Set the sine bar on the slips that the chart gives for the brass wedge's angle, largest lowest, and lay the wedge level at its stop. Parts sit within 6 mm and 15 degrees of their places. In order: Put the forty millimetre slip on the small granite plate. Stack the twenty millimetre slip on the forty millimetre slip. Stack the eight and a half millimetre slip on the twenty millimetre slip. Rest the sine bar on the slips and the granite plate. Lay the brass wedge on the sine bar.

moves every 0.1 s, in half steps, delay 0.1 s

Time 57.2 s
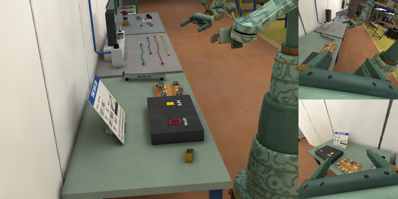C522 R547596708426522436433489573110e606515730 L569580576498534594600497504110e628523545

hold
R500498500 L500498500
Le504508501
Le509516501
Le513522502
Re498496516 Le513524502
Re499496519 Le515530503
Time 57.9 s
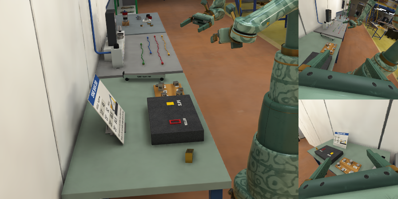C522 R547596708426522436433489573110e606514733 L569580576498534594600497504110e630528546

Re497496520 Le516534502
Re496496522 Le517536500
R502498501e495496524 Le517538500
Re495496524 Le516542499
Re492496524 Le517544497
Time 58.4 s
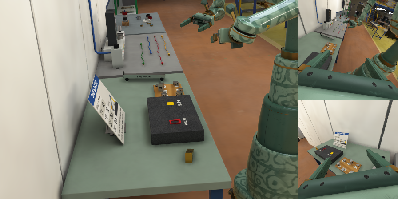C522 R547596709426522436433489573110e605514739 L569580576498534594600497504110e635538546

Re491496523 Le515544496
R500498500e489496522 Le514544495
Re489496519 L500498500e512546494
Re487498518 Le510546490
Re487498515 Le509544487
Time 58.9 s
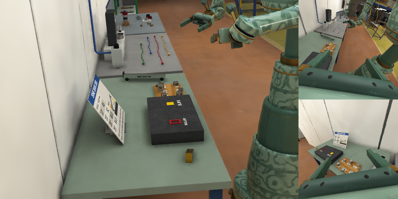C522 R547596708426522436433489573110e602513745 L569580576498534594600497504110e638550545

R500498500500500500500e485498514 Le508542489
R500498500e485498511 Le505542489
Re481498509 Le505542486
Re481498506 Le503542485
Re478498504 Le502540484
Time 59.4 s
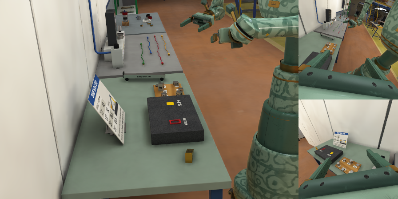C522 R547596708426522436433489573110e597512747 L569579576498534594600497504110e640561541

Re477500501 L500498500e501538486
R499500502e477500498 Le501538486
Re475500497 Le499538484
Re474500496 L500500500e497538483
Re473500493 Le496538485
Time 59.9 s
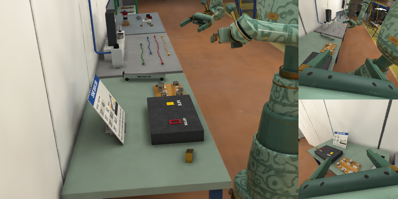C522 R547596709427522436433489573110e590511747 L569579576498534594600497504110e640572537

Re473500490 Le495538484
Re471502489 Le495538484
Re471502486 L500500500e492536484
Re473504486 Le492534484
R500500500e479504487 Le492528487
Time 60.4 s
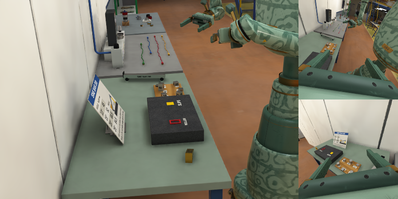C522 R547596709427522436433489573110e584511744 L569580576498534594600497504110e639580534

Re484504491 Le494522491
Re487504491 Le494518491
Re489504492 Le496516492
Re492504494 L500502500e496514495
R500502500 Le496510495
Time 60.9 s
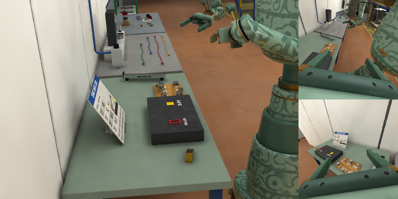C522 R547596709427522436433489573110e579512741 L569579576498534594600497504110e637586530

hold
hold
hold
hold
B501500501
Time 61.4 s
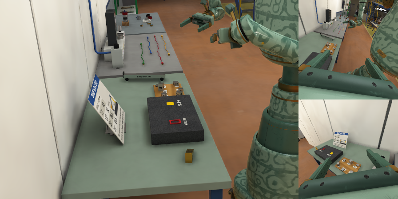C522 R547596709427522436433489573110e579512740 L569580576498534594600497503110e637587530

B504500504
B509501509
B515501515
B520501520
B524501524
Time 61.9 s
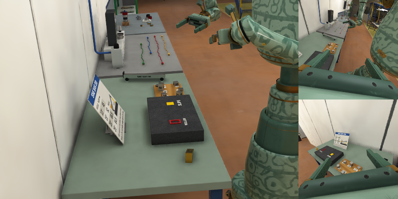C522 R538596701429522433430489570110e569512735 L566580570494534594600497508110e636587527

B527502527
B529503529
B531503531
B531502531
B531502531
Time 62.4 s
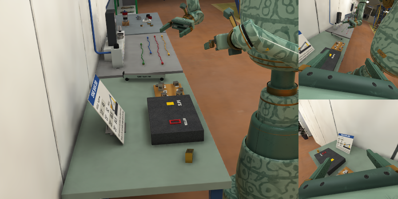C522 R516596680437522425422489562110e543512717 L558580552484533593598497519110e633587518

B530502530
B527502527
B523502523
B519502519
B515501515
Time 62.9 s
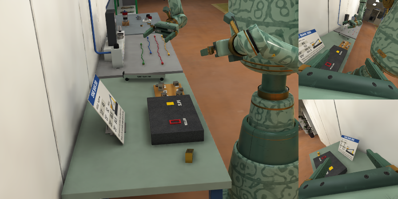C522 R499596661445522420417489555110e523512700 L553580537475533591596497528110e631587510

B509500509
hold
hold
hold
hold
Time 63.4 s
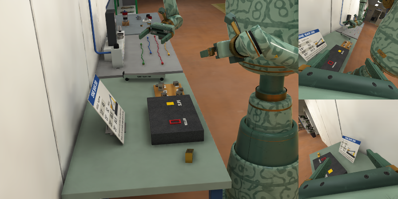C522 R497596658446522419416489553110e519512697 L553580535474534590596497529110e631587508

hold
hold
hold
R505508504500504497460
R508520503500512493460
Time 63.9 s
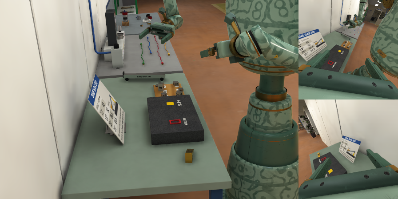C522 R497597658445522419417490554101e520513697 L553580535474533590596497529110e631587508

R511530505502520487460
R513536509503526482473
R513538512504530481500
R513538512505532479500
R513538509504532478500
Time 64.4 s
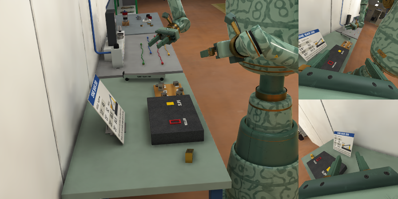C522 R500605660433532433429499571044e521517699 L553580535474533590596497529110e631587508

R515538511503532480500
R515538511503530480500
R516538512505530479500
R516538512505532479500
R517538510503532480500
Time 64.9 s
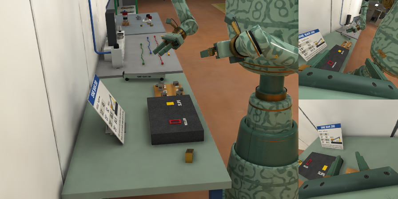C522 R504617663424549458456508590044e524522702 L552580535474533590596497529110e631587508

R517538510503530480500
R518538513504530478500
R517536510505532479500
R517538510504532481500
R519538511503532480500
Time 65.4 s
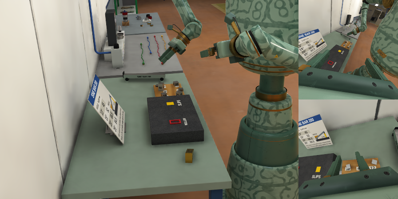C522 R508627666426565482486511598044e527529704 L552580535474533590596497529110e631587508

R518538513503530480500
R516538512504530478500
R515540511505532479500
R513540509503532480500
R512540514503532480500
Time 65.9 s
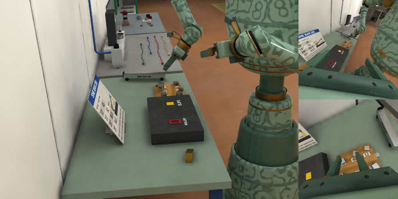C522 R512638669437578504517508598044e529536705 L552580535474533590596497529110e631587508

R505538514504530481500
R502536511504528481500
R497530508502522484500
R495522506501516488500
R496512505
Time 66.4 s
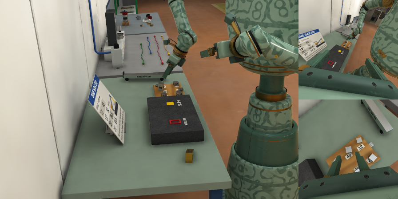C522 R512646672452586518538502592044e530541704 L552580535474534590596497529110e631587508

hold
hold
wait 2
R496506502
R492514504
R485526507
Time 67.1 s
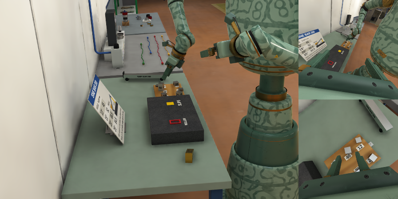C522 R510649672453586520540501592044e531543704 L553580535474533590596497529110e631587508

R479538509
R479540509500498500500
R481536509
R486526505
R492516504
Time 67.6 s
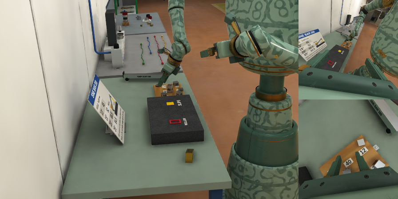C522 R505658675453586519539501592044e533550703 L552580535474534590596497529110e631587508

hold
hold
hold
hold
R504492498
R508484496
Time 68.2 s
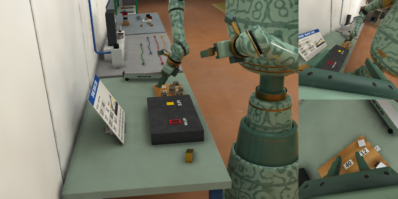C522 R505659675453586519539501592044e533550703 L552580535474533590596497529110e631587508

R518470493
R527456487
R538446478498500499500
R548442468498502496500
R556448457498502493500
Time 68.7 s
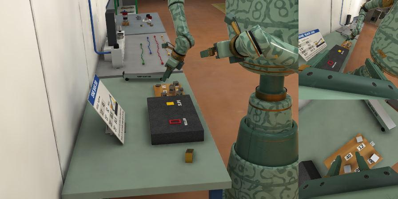C522 R513647670454587519540501592044e531542704 L552580535474533590596497529110e631587508

R557460452497502490500
R544490460495504489500
R524518473494504491500
R508526489496504492500
R498520499496502495500
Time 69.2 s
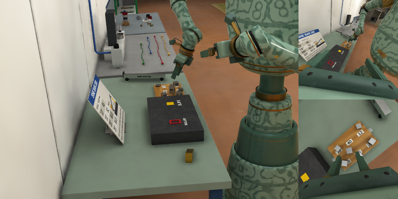C522 R523645662462591517543501590044e532546704 L552580535474533590596497529110e631587508

hold
hold
hold
R502500501
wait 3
R499506502
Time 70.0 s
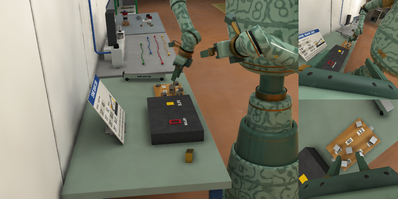C522 R522647662463592516543502590044e532546704 L552580535474533590596497529110e631587508

R496516505
R491530509
R486540512
R486544512501498498500
R487540508
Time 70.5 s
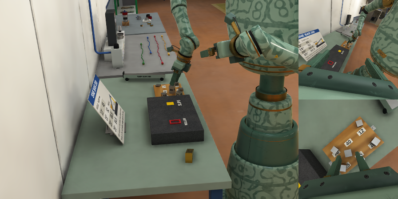C522 R520654664463592516543501590044e534549703 L552580535474533590596497529110e631587508

R489528505
R495516504
R498506503
hold
hold
